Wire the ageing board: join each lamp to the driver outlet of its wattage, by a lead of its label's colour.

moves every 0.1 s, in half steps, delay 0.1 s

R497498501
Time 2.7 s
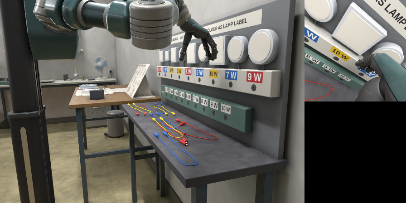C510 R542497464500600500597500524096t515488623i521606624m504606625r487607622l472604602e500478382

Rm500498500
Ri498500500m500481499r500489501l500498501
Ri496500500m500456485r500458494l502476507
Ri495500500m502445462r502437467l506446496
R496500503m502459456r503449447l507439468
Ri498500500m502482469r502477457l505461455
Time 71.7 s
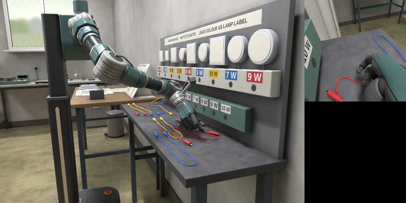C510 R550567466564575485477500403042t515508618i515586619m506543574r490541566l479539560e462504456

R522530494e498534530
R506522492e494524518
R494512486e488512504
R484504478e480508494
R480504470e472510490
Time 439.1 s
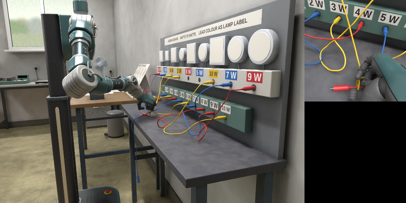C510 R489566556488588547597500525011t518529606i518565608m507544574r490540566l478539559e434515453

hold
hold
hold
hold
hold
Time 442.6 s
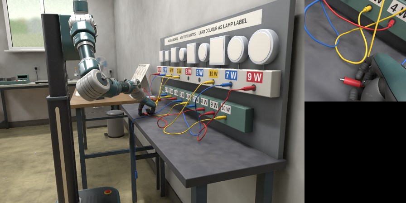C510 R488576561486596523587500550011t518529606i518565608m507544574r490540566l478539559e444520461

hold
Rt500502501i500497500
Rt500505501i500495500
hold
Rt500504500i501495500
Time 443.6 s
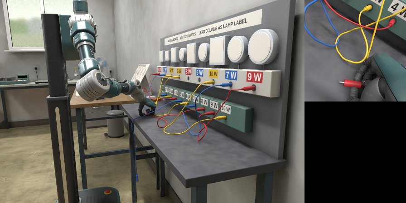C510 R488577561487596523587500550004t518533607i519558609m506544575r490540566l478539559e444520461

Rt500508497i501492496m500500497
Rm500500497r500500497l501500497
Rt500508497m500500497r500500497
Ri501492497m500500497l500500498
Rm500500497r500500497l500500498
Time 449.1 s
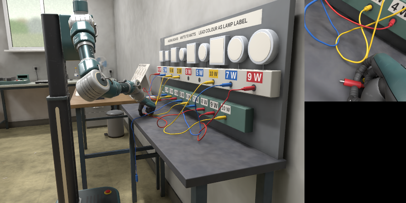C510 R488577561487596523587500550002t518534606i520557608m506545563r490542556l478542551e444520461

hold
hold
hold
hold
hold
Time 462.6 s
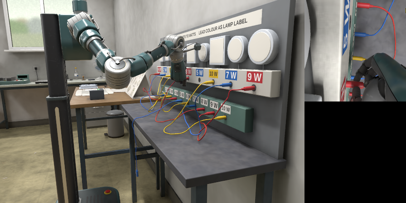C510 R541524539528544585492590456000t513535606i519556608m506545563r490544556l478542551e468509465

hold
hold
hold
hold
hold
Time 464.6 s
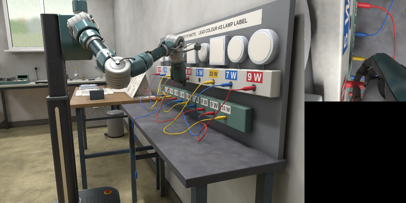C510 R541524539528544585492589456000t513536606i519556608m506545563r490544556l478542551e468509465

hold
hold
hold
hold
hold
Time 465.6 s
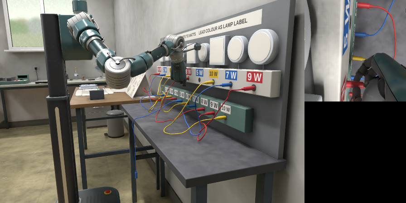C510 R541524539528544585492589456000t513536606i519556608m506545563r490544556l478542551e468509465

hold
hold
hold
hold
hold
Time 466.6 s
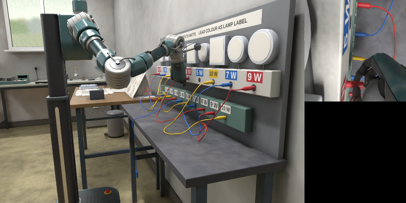C510 R541524539528544585492589456000t513536606i519556608m506545563r490544556l478542551e468509465

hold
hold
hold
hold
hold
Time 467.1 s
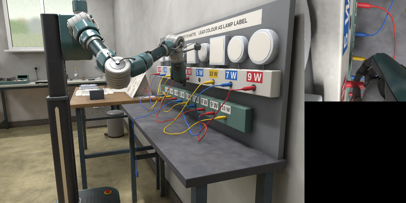C510 R541524539528544585492589456000t513536606i519556608m506545563r490544556l478542551e468509465

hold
R506500502
R502500500i505477483
R500498500t507518489i504484488m500500503r500499502l500499501
Rt505506497i500497496m500499506r500498505l501498505
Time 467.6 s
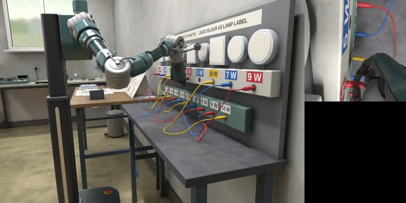C510 R541524539529544585492590456000t513535606i519556608m506545563r490544556l478542551e467509465

Rt504495500i499508500m500499510r500496507l501497506
Rt505493501i499509500r500498507l501498506
Rt504493502i499509501m500500505r500499506l500499504
R498500502t502496500i500504500m500500502r500501505
Rt500500499i500500501m500500502r500500502
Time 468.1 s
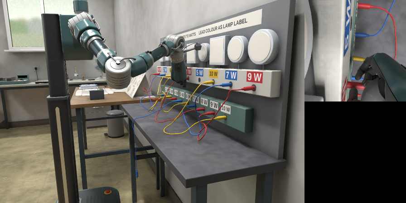C510 R542524539529544585492590456010t518529607i518565607m506543572r490540564l479539558e467509464

Rt499501499i500499500m500500502l500500501
hold
R496496498m500501502
R488490482502502500500
R477482464504504502500
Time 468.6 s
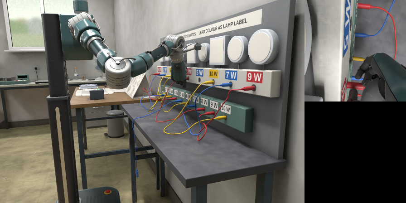C510 R542524539529544585492590456011t517529606i518565608m506543574r490540566l478539560e467508464

R455486449508508508500m500500499e453480447
R435494445510514512500
R417502445514520514500
R407508451520522516500e389504454
R397518460524526520500e376534482
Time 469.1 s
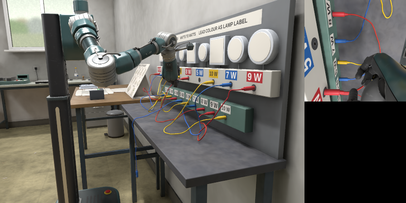C510 R531522527533540585483591463011t517529606i518565608m506544574r490540566l478539560e452504450

R394526470526530524500e366546502
R392532480528534528500
R392534486530536528500
R392536490530536528500
R392536490530536528500
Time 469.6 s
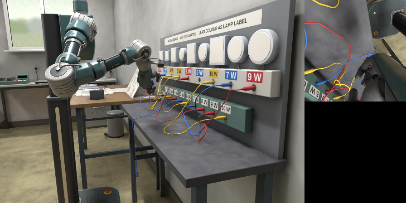C510 R502528517552528581456590497011t517529606i518565608m506544574r490540566l478539560e416514451

R394538492530536528500
R402542495530536528500
R418552505528536530500
R438564515530536530500
R458576525530536528500
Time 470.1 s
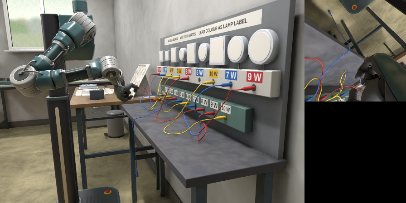C510 R478537515569523568442574535011t517529606i518565608m506544574r490540566l478539560e376514470

R470582530530536528500e455488547
R474584532530536528500e468476514
R472586530530536528500e476478506
R472586530530536528500e486486502
R476588532528534528500e498496494
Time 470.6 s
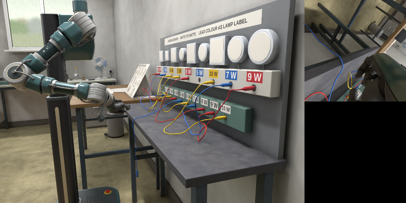C510 R468557521584526549445543572011t517529606i518565608m506544574r490540566l478539560e364510481

R482596532524530524500e514508488
R490604530520524520500e524526500
R496606526514518516500e534538509
R500606526512516512500e540544515
R500604526510514512500e546546511
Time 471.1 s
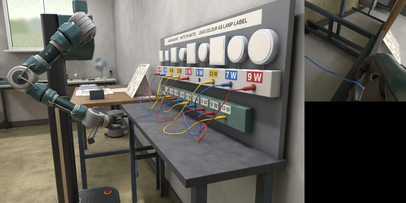C510 R463586529588535531463512592011t517529606i518565608m506544574r490540566l478539560e368515482

R500600526510512512500e550546509
R502584520508510510500e546538511
R500564514506508506500e536528511
R500534510502504504500e520514506
R500512504500502502500e508504500
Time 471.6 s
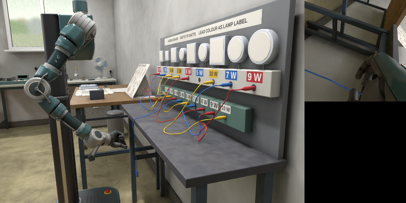C510 R464610534588540525473501596011t517529606i518565608m506544574r490540566l478539560e379525486

R500500502e502500498
hold
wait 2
R502500500
hold
hold
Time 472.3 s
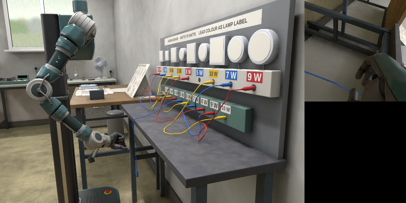C510 R464611534588541524474500596011t517529606i518565608m506544574r490540566l478539560e380526486

hold
R502504502
R502514502e502514500
R500526502e500528498
R500540500e500540498
R500550500e504546502
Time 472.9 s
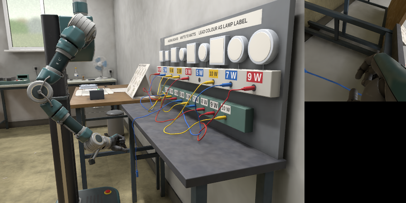C510 R464614534588541524474500596011t517529606i518565608m506544574r490540566l478539560e380529486

R500552502e506548506
R500546502e502544504
R502540502e500542500
R500540500e500542498
R500540500e500540498
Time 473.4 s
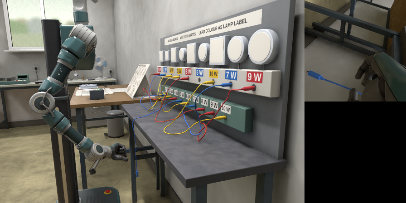C510 R464627534588541524474500597011t517529606i518565608m506544574r490540566l478539560e381541487

R500540502e500540498
R502540502e500542498
R500542502e500544498
R500544500e500544500
R500540502e500542498
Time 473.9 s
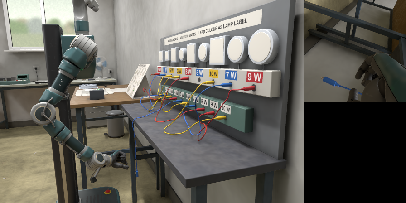C510 R464637534588541524474500596011t517529606i518565608m506544574r490540566l478539560e381552487

R500528502e496536492
R500514500e496520494
hold
hold
hold
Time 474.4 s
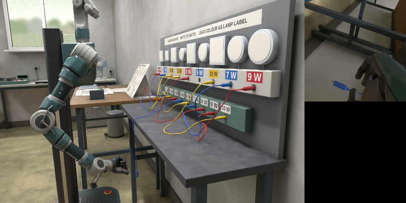C510 R464644534588541524474500596011t517529606i518565608m506544574r490540566l478539560e380559486

hold
R516508508504500500500
R532516516506500498500
R542520517508500498500
R540520517506500498500
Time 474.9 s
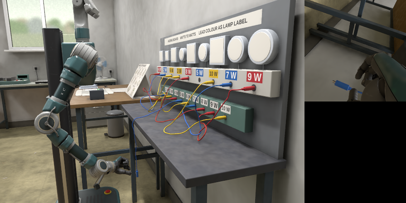C510 R468646536589539525474498596011t517529606i518565608m506544574r490540566l478539560e383562487

R534516513504500498500
R528512512
R522510508502500500500
R518508506
R510504504
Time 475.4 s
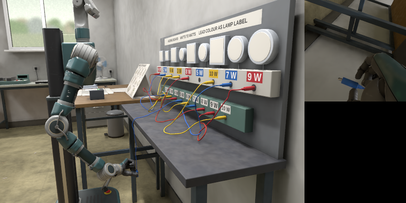C510 R476650539589537527474495596011t517529606i518565608m506544574r490540566l478539560e392567491

hold
hold
Rt500505500i500495500
hold
Ri500495500
Ri501495500
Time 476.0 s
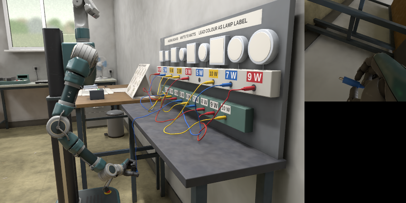C510 R477650539589537527474495596005t517533606i518561608m506544574r490540566l478539560e393567492

Rt500501500i501495500
Rt500497500i500499500
Rt500501498i500498498m500500499r500500499l501500499
Rt501505497i501496497m500500497r500500497l501500497
Rt501507497i501494496
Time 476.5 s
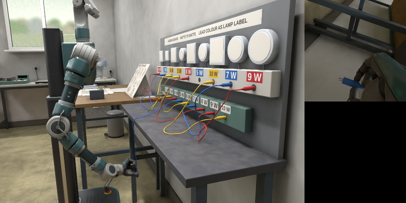C510 R477650539589537527474495596003t517532606i518558607m506544574r490540566l479539559e393567492

Rt501505498m500500497r500500497l501500497
Rt501506498i501493497m500500497r500500497l501501497
Rm500500497r500500497
Rt500507497m500500497r500500497l500500498
Ri501493497m500500497r500500497l500500498
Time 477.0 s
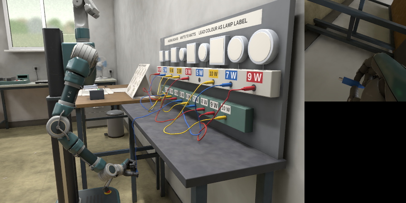C510 R477650539589537527474495596001t518534606i519557607m507544569r491540561l479540554e393567492

hold
Rm500500497r499501498l500501498
hold
hold
R482492488496496496500t501511495i502489494m500501499r500501499l500501499
R464478473492490492500t502513493i503487492m500501499
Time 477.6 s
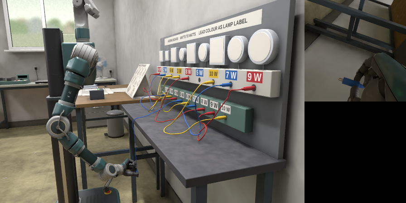C510 R477650539589537527474495596001t517534606i518557608m507544564r490540558l479540552e393567492

R449462459488484486500t502514493i503486492m500501499r500501499
R449446451484480482500r500501499l500501500
R463438453480478480500
R483434458480476478500t502515492r500501499
R497432464480476478500
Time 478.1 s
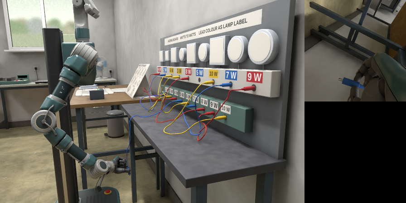C510 R466641530589531534462508592001t517535606i519556607m507545563r490542557l478542551e383558479

R499430466480476478500
R499430466480476478500
R501432466480476478500
R501432466480476478500
R502430468480476478500
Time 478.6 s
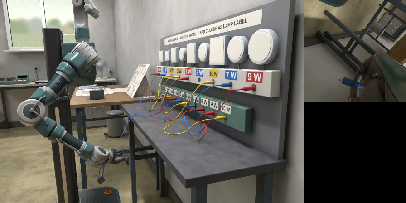C510 R465620519584521550446536576001t517535606i519556607m507545563r490542556l478542551e380544463

R504428470480476478500
R506426472480476478500
R508426476480476478500
R510424480480476478500
R512422482480476478500e498456478
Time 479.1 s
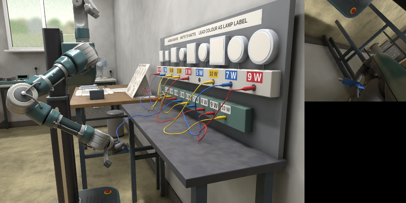C510 R465603512576516563441558556001t517535606i519556607m507545563r490542556l478542551e381528450

R512420484480476478500e482474498
R512420484480476478500e476488510
R512420482480476478500e478498514
R514422482482476478500e480508516
R514422484482476478500e486516516
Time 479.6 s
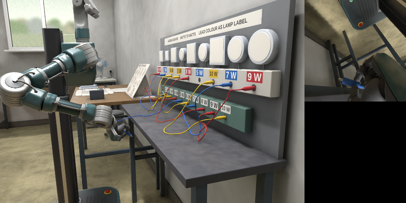C510 R468579507561516577445579527001t517535606i519556607m507545563r490542556l478542551e377520448

R514420484480476478500e494524516
R514420486480476478500e502534516
R520420486480476478500e520540508
R528422488480476478500e542546499
R544424493482476478500e574556489
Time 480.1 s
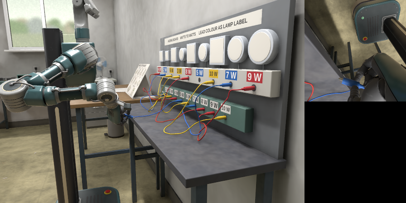C510 R471558502546521586459591500001t517535606i519556607m507545563r490542556l478542551e377527452

R562426499482476478500e604542470
R578428501482478480500e621502448
R588430503480478480500
R592432507480478480500
R592434509482478478500
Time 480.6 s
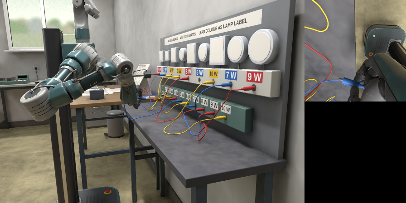C510 R488539500531530590480595476001t517535606i519556607m507545563r490542556l478542551e404531441

R594442511486480482500
R598452513488484484500
R604468518492490488500
R606482522494496494500
R604492522496498496500
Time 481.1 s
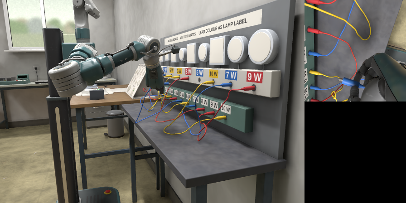C510 R514526503521538590499592461001t517535606i519556607m507545563r490542556l478542551e434508432

R598498523498496494500
R582500519494492490500
R562500515490490488500
R540498511488488488500e538460521
R524498510490488488500
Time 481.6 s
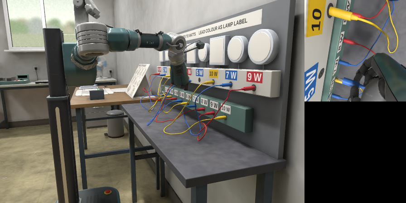C510 R538525508518542589508590456001t517535606i519556607m507545563r490542556l478542551e454478437

R512500506
hold
hold
R496498502
hold
hold
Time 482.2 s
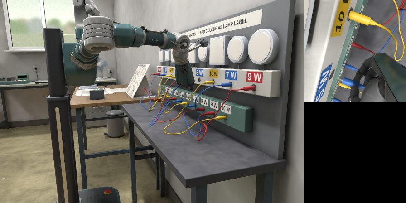C510 R542525509515545588515587453001t517535606i519556607m507545563r490542556l478542551e457476439

R496498502
R494498500
hold
R496498502
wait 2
R500498502498506500500
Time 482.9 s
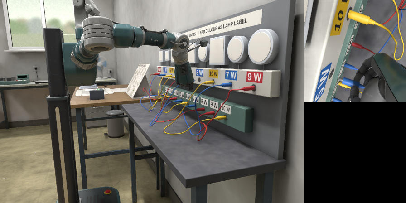C510 R541525509515545588515587453001t517535606i519556607m507545563r490542556l478542551e457476439

R502498504498512502500
R504496506498514504500
R506496506498512502500
R510498504
R512498504500502500500
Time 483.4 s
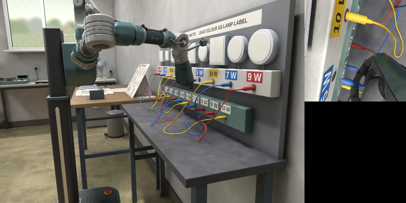C510 R543525509523547585509586450001t517535606i519556607m507545563r490542556l478542551e458474439

R510498504
R506498504
R504498502
R504498502
R506496502
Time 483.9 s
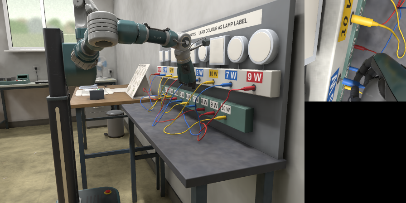C510 R546525510523547585508586450001t517535606i519556607m507545563r490542556l478542551e460472441

R508496502
R506496502
hold
hold
R504496502t504517490i503484490
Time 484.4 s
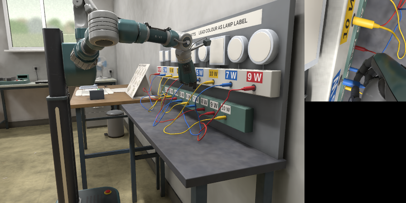C510 R547525509523547585508586450001t516535606i519556607m507545563r490542556l478542551e461471442

R506494504t506523485i505479485
R508494504
R510494504t506524485i505478484r500501500
R512494506
R514496506
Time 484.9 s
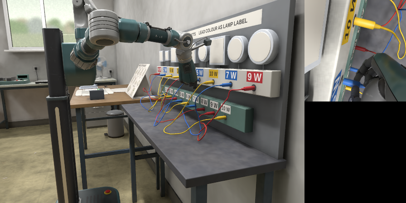C510 R547525509522547585508586450000t516535606i519556608m507545563r490543556l478542551e462471442

R516496508
R518496508
R520496508t505523484
R518496508
R516496508
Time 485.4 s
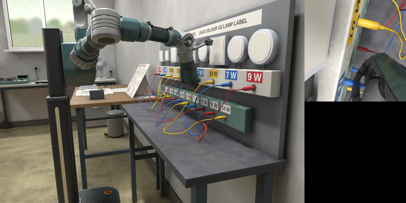C510 R549525510523547585508586450000t515536605i519556608m507545563r490543556l478542551e463470443

hold
hold
R504496504
R496496502t505518489i504482488
R496498502t501506497i501493497
R498496502t499500500i500499500
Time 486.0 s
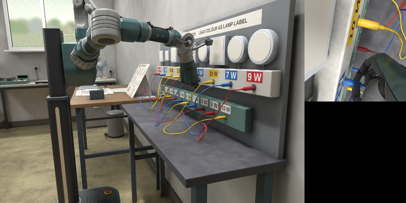C510 R549524510523547585508587450000t515536605i518557608m507545563r490543556l478542551e463470443

Rt499499500i500501500
R498498504t500498500i500501500
Rt500497500i500501499
Rt501494500i500506499m500499502r500499501l500499501
Rt502493500i499507499m500499505r500500503l500500503
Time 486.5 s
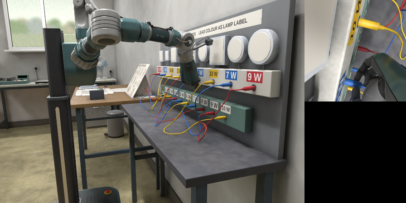C510 R549524510523547585508586450005t514533606i518560608m507545563r490543556l478542551e462470443

Rt503497501m500498507r500499504l500499504
Ri499501500m500499507l501497504
Rt502502500i500499500m500500506r500497504l501498505
Rr500498504l501499503
R496496498
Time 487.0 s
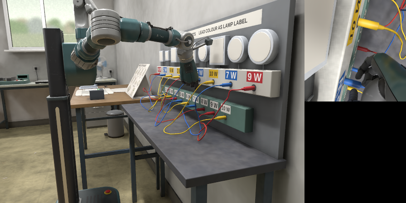C510 R549524510523547585508586450010t517529606i518565607m507543573r490541562l479539557e462470443

R490488484r500500502l500500502
R480480468r500500502
R463472461
R445466459
R429464463
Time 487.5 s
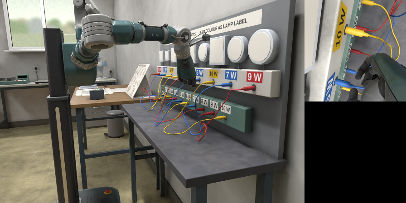C510 R543520503523547585508586450010t518530606i518565607m507544574r490540565l479539560e456474439

R420464467t500496500i500503500
R418462469t499491500i499508500
R420464469t497486503i498513501
R434472475t497485509i498516509e468566496
R452480483t498487511i499511510
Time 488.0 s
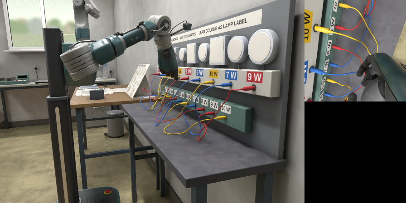C510 R523510494523546585509587451026t516519608i516575609m507544574r490540565l479539560e443497432

R472488492t499492508i500507508
Ri500503503
Rt500499501
hold
hold
